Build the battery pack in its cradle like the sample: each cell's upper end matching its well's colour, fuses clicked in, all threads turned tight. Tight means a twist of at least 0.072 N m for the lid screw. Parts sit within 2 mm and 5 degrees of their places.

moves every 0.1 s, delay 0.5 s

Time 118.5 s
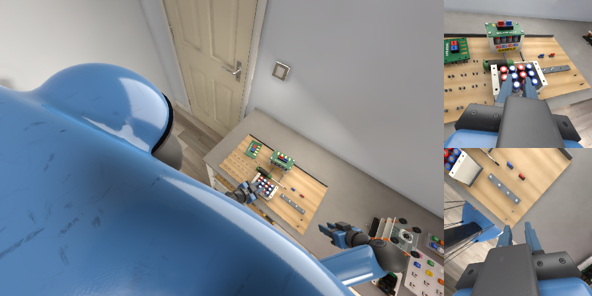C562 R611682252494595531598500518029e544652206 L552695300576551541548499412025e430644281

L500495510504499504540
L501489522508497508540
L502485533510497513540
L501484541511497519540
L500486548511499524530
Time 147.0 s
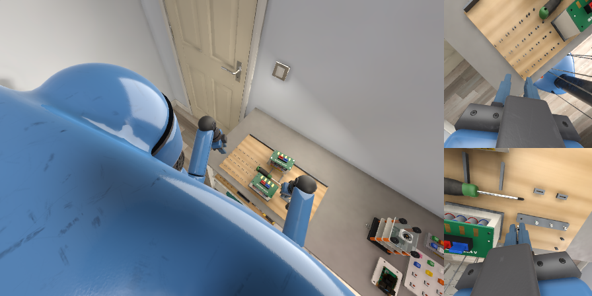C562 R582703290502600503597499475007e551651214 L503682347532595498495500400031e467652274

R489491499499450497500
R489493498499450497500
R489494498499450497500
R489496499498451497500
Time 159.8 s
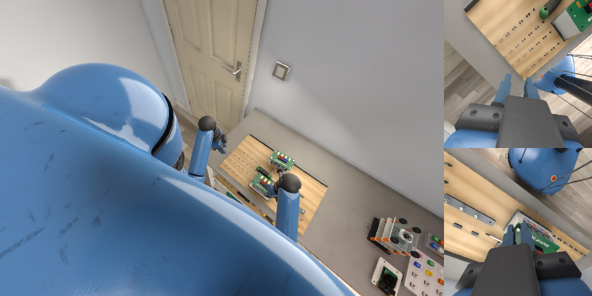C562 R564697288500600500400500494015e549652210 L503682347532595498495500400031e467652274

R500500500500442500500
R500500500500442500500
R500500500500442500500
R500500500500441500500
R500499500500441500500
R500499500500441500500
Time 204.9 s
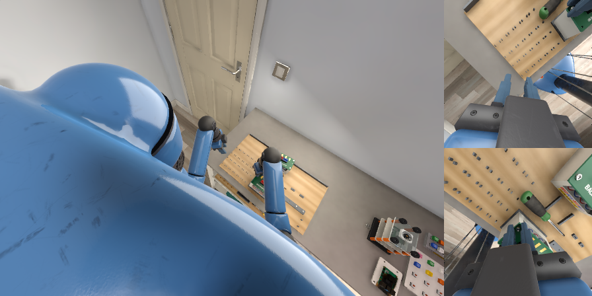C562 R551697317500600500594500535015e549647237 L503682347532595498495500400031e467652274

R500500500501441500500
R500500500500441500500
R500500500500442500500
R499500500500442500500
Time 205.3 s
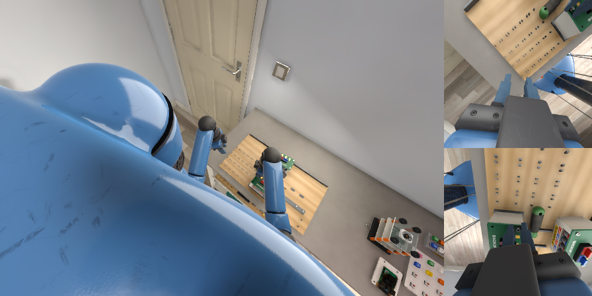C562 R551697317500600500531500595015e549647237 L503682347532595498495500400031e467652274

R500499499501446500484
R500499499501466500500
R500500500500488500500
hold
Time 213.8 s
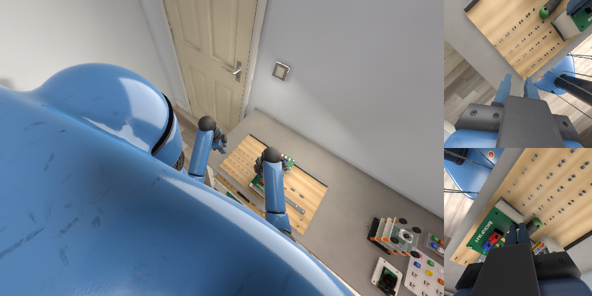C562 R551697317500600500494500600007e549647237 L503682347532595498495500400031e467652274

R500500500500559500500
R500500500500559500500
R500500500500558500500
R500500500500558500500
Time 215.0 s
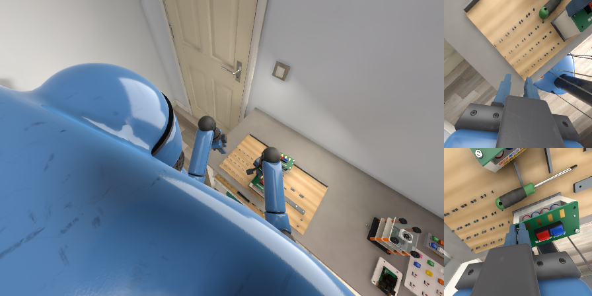C562 R551697317500600500550500413007e549647237 L503682347532595498495500400031e467652274

R500500500500559500500
R500500500500555500510
R500500499500534500508
hold
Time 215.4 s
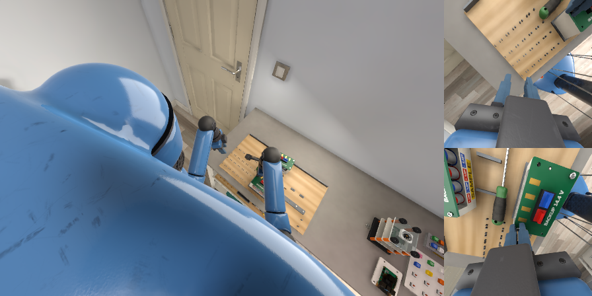C562 R551697317500600500463500407007e549647237 L503682347532595498495500400031e467652274

R500500500
R500500500500500500500
hold
hold
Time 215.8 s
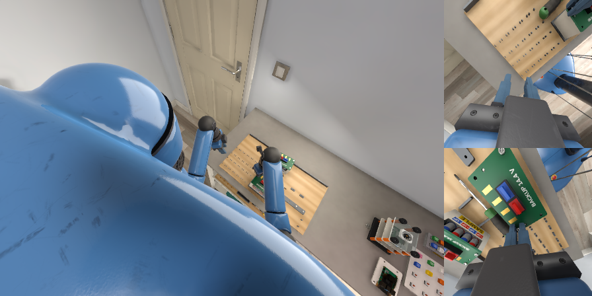C562 R551697317500600500405500468007e549647237 L503682347532595498495500400031e467652274

hold
hold
R500500500500475500500
R500500500500450500500
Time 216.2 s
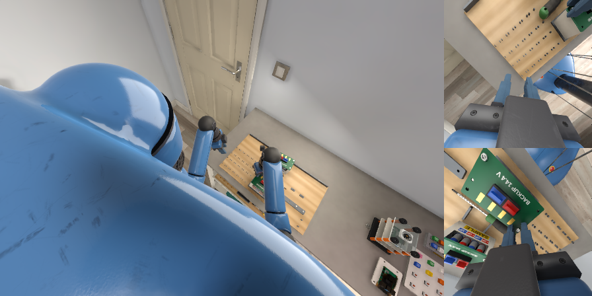C562 R551697317500600500402500478015e549647237 L503682347532595498495500400031e467652274

R500500500500442500500
R500499500500442500500
R499499500500442500500
R499500500500441500500
R500500500500441500500
R501500500500442500500
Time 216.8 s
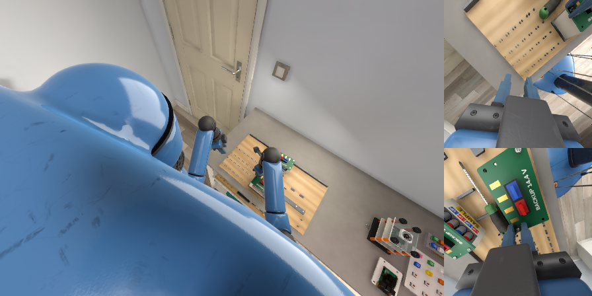C562 R551697317500600500424500435015e549647237 L503682347532595498495500400031e467652274

R500500500500442500500
R500500500500441500500
R500500500500441500500
R500500499500441500500
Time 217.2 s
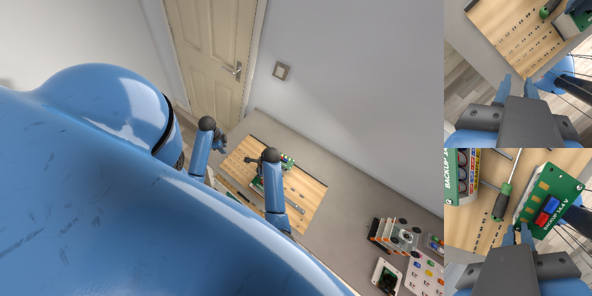C562 R551697317500600500503500400015e549647237 L503682347532595498495500400031e467652274

R500500499500441500500
R500500500500441500500
R500500500500442500500
R500500500500442500500
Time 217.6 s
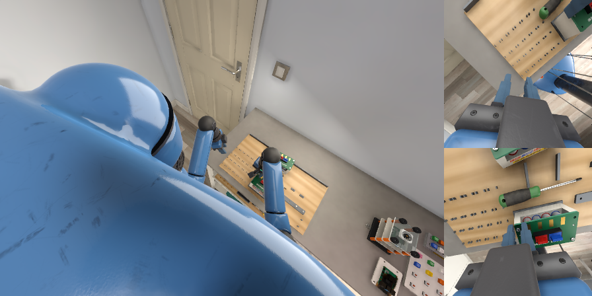C562 R551697317500600500580500439015e549647237 L503682347532595498495500400031e467652274

R500500500500441499500
R500500501500441499500
R500499500500441500500
R500500499500442500500
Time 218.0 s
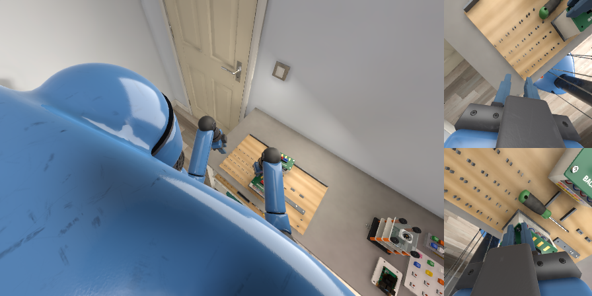C562 R551697317500600500597500524015e549647237 L503682347532595498495500400031e467652274

R500500500500442500500
R500500500500442500500
R500499500500441500500
R500499500500441500500
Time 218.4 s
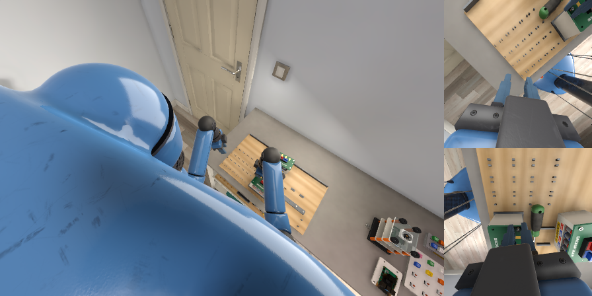C562 R551697317500600500542500591015e549647237 L503682347532595498495500400031e467652274

R500500500500441500500
R500500500500445500484
R500500500500467500500
R500500500500488500500
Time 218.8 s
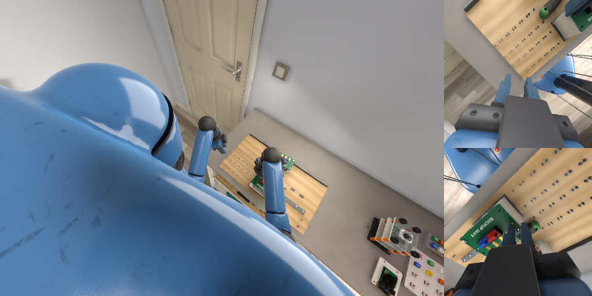C562 R551697317500600500456500590015e549647237 L503682347532595498495500400031e467652274

hold
hold
hold
hold
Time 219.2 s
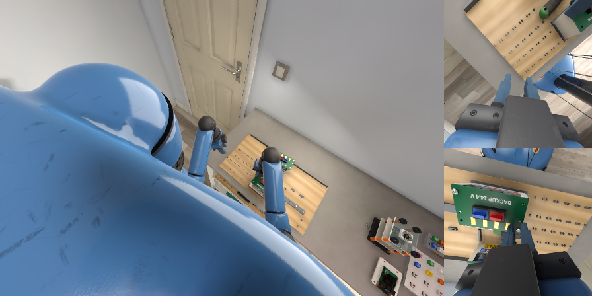C562 R551697317500600500404500528015e549647237 L503682347532595498495500400031e467652274

hold
R500500500501525500500
R500500500501550500500
R500499500500558500500
R500499500500559500500
R500499500500559500500
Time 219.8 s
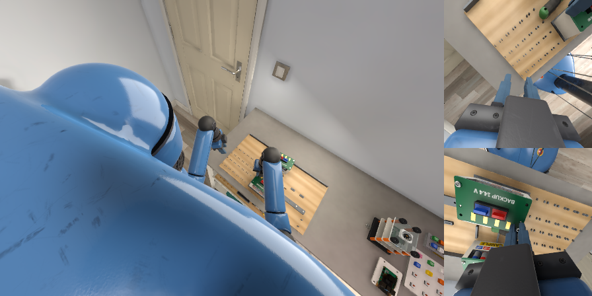C562 R551697317500600500403500524007e549647237 L503682347532595498495500400031e467652274

R500499500500559500500
R500499500500559500500
R500499500500559500500
R500499500500558500500
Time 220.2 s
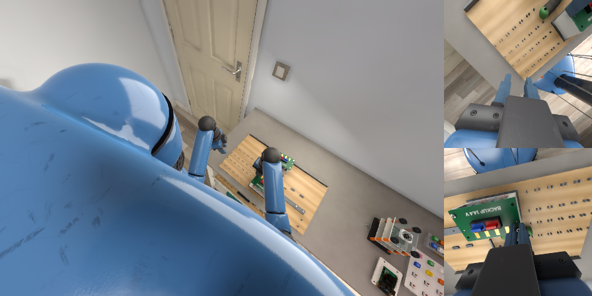C562 R551697317500600500433500574007e549647237 L503682347532595498495500400031e467652274

R500499500500559500500
R500499499500559500500
R500499499500558500500
R500500499500559500500
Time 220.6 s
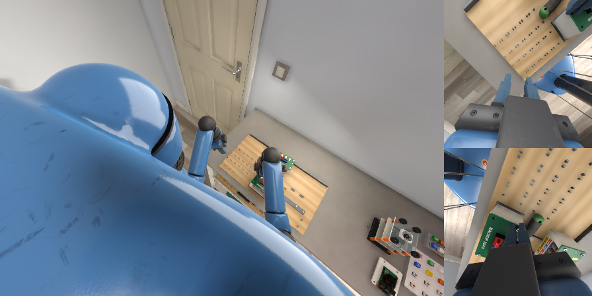C562 R551697317500600500517500599007e549647237 L503682347532595498495500400031e467652274

R500499499500559500500
R500499499500558500500
R500500500500559500500
R500500500500559500500
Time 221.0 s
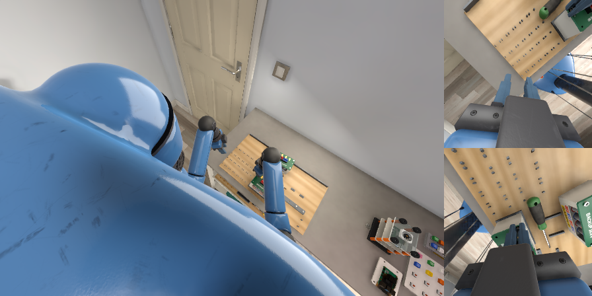C562 R551697317500600500587500549007e549647237 L503682347532595498495500400031e467652274

R500499500500558500500
R500499500500559500500
R500499500500559500500
R500499500500559500500
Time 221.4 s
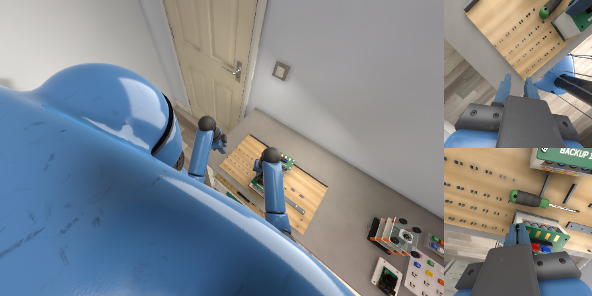C562 R551697317500600500593500463007e549647237 L503682347532595498495500400031e467652274

R500499500500559500500
R500499500500559500500
R500499500500559500500
R500499500500558500500
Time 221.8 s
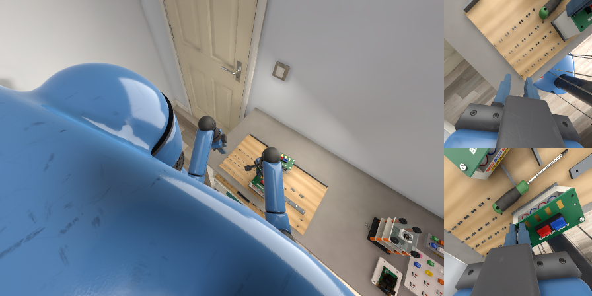C562 R551697317500600500529500404007e549647237 L503682347532595498495500400031e467652274

R500499500500554500510
R500499500500534500508
R500499500500512500500
hold
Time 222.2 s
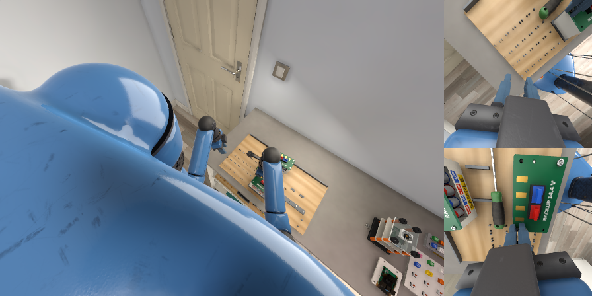C562 R551697317500600500443500418007e549647237 L503682347532595498495500400031e467652274

hold
hold
R500500500500475500500
R500500500500450500500
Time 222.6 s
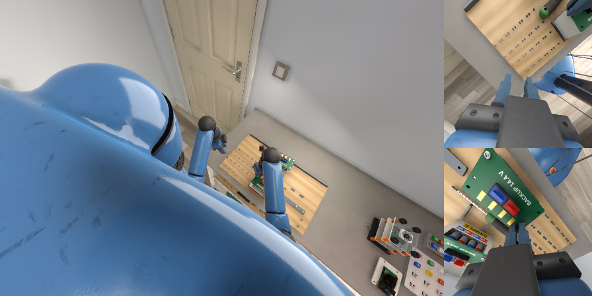C562 R551697317500600500403500477007e549647237 L503682347532595498495500400031e467652274

R500500499500442500500
R500500499500442500500
R500500500500442500500
R500500500500441500500
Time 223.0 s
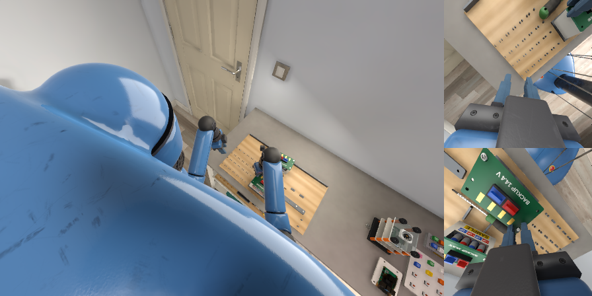C562 R551697317500600500404500474015e549647237 L503682347532595498495500400031e467652274

R500500500500441500500
R500500500500441500500
R499500500500441500500
R500499500500441500500
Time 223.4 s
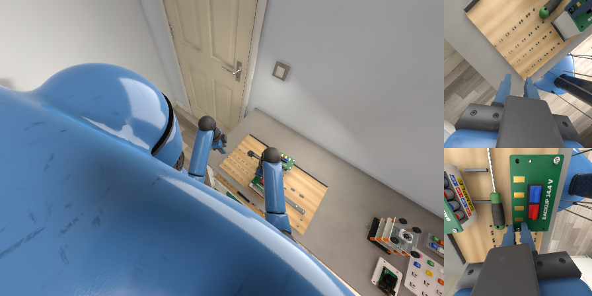C562 R551697317500600500458500409015e549647237 L503682347532595498495500400031e467652274

R500499500500441500500
R500500500500441500500
R500500500500441500500
R500500500500442500500
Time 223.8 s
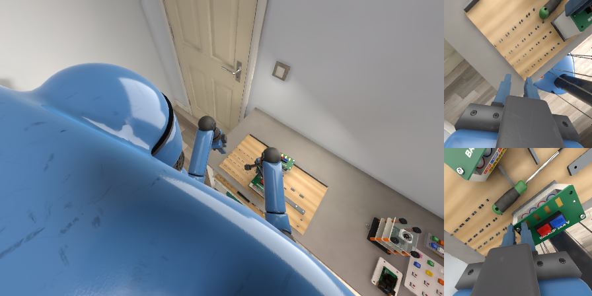C562 R551697317500600500545500411015e549647237 L503682347532595498495500400031e467652274

R500500500500442500500
R500500499500441500500
R500500500500442500500
R500500500501441500500
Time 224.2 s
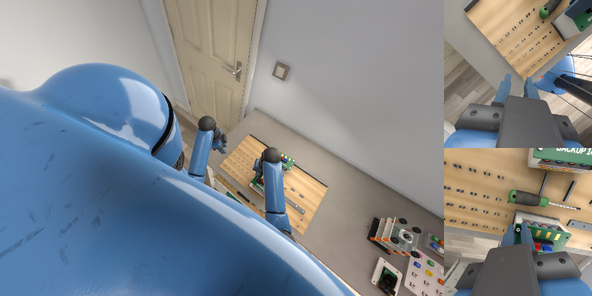C562 R551697317500600500598500480015e549647237 L503682347532595498495500400031e467652274

R500500500501441500500
R500500500500441499500
R500500500500442499500
R500499500500442500500
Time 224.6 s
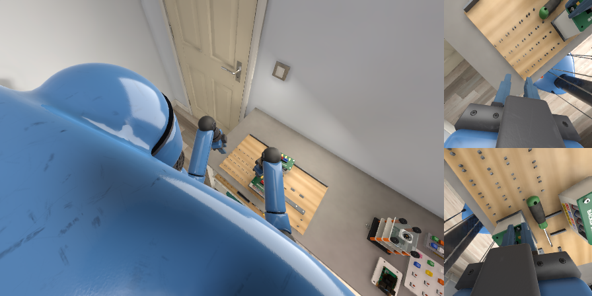C562 R551697316500600500577500564015e549647237 L503682347532595498495500400031e467652274

R500499500500441500500
R500500500500441500500
R500500500500441500500
R500500500500445500484
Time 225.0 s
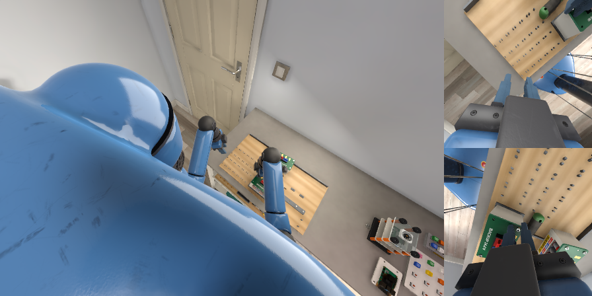C562 R551697317500600500499500600015e549647237 L503682347532595498495500400031e467652274

R500500500500466500500
hold
hold
R500499499500500500500
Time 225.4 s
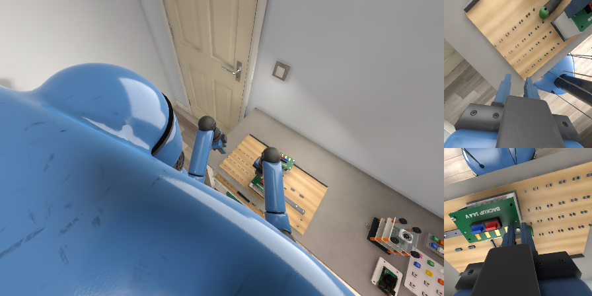C562 R551697317500600500421500561015e549647237 L503682347532595498495500400031e467652274

hold
hold
R500499500500525500500
R500500500500550500500
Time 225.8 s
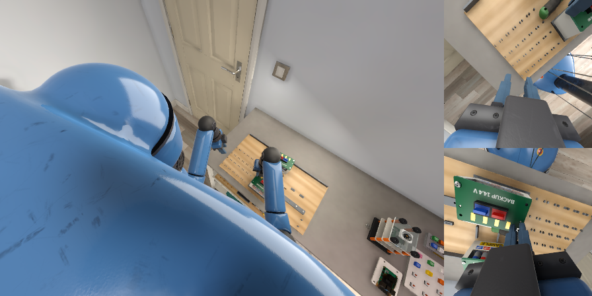C562 R551697317500600500403500525008e549647237 L503682347532595498495500400031e467652274

R500499500500558500500
R500499500500558500500
R500499500500559500500
R500499500500559500500
R500499500500558500500
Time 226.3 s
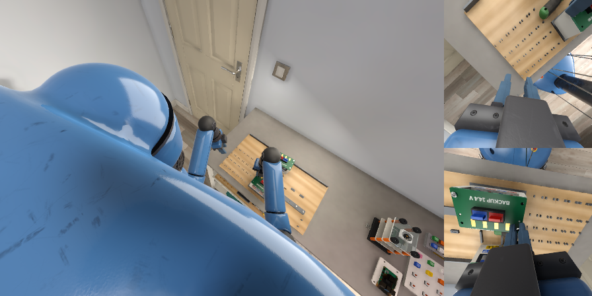C562 R551697317500600500413500549008e549647237 L503682347532595498495500400031e467652274

R500499500500559500500
R500499500500559500500
R500499500500559500500
R500499500500559500500
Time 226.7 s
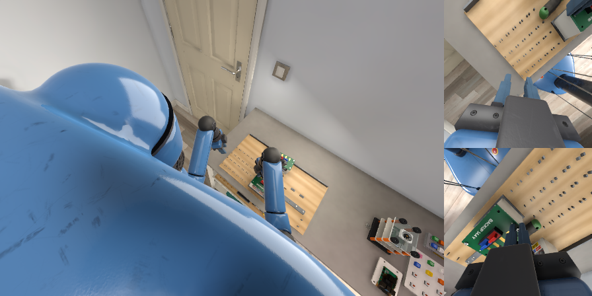C562 R551697317500600500483500599008e549647237 L503682347532595498495500400031e467652274

R500499500500559500500
R500499500500559500500
R500499500500559500500
R500499500500559500500
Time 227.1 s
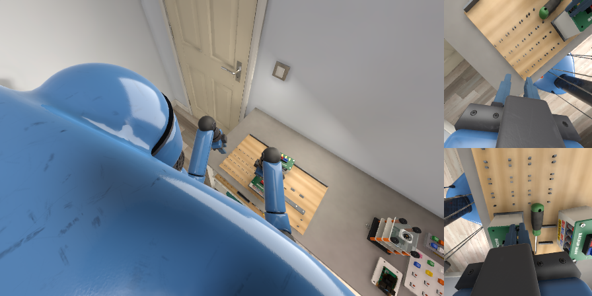C562 R551697317500600500566500575008e549647237 L503682347532595498495500400031e467652274

R500500500500559500500
R500500499500559500500
R499500499500559500500
R500500500500559500500
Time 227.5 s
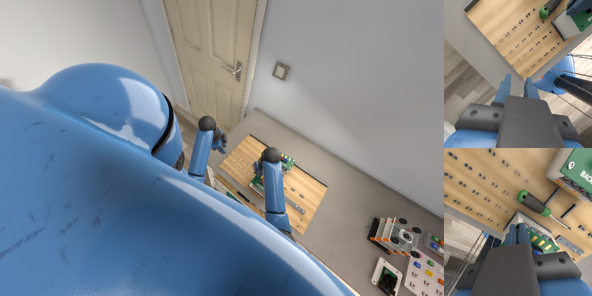C562 R551697317500600500600500496008e549647237 L503682347532595498495500400031e467652274

R500500500500560500500
R500500500501560500500
R500499500501555500500
R500499500500534500500
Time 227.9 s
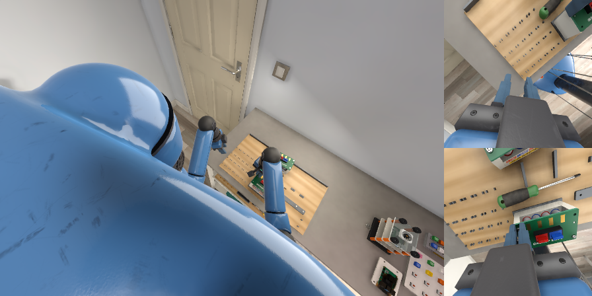C562 R551697317500600500560500420008e549647237 L503682347532595498495500400031e467652274

R500500500500512500500
hold
hold
R500500499500500500510
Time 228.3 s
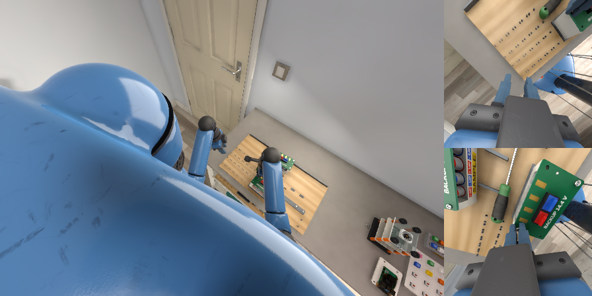C562 R551697317500600500475500403008e549647237 L503682347532595498495500400031e467652274

R500500499500500500507
hold
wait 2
R500499500
hold
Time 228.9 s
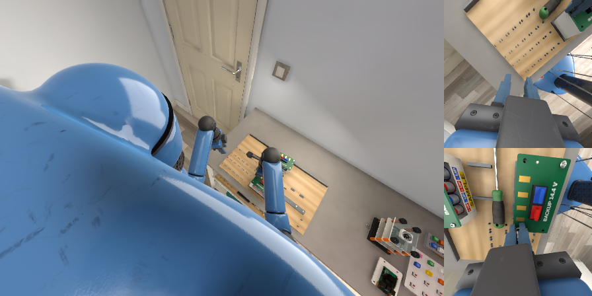C562 R551697317500600500456500410008e549647237 L503682347532595498495500400031e467652274

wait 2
R502492499501499500500
R505483496502496500500
R512478491505490499500
R520476485507484498500
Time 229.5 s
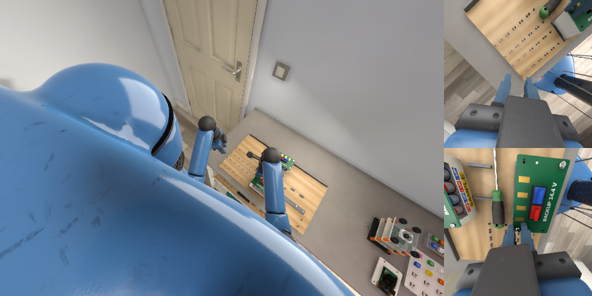C562 R551697317500600500456500410015e549647237 L503682347532595498495500400031e467652274

R530480478508477496500
R537487473508471494500
R540495470505469493500
R541503468502469493500
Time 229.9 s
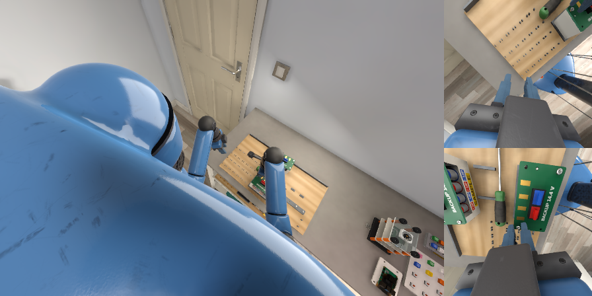C562 R553692315500600503461503408015e550647236 L503682347532595498495500400031e467652274

R540511468499469493500
R539518468496471494500
R537525469493473495500
R535530470492475497500
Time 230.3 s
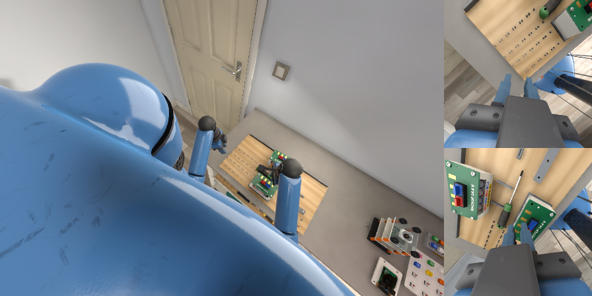C562 R567685305503599516498516401015e551650223 L503682347532595498495500400031e467652274

R532532472492477500500
R527532475491480501500
R521527481492485501500
R515520487494489502500
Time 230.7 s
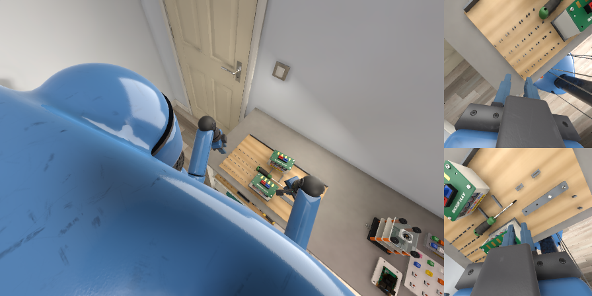C562 R584691291505599515543512410015e550652212 L503682347532595498495500400031e467652274

R508510493497494501500
hold
R499500499
hold
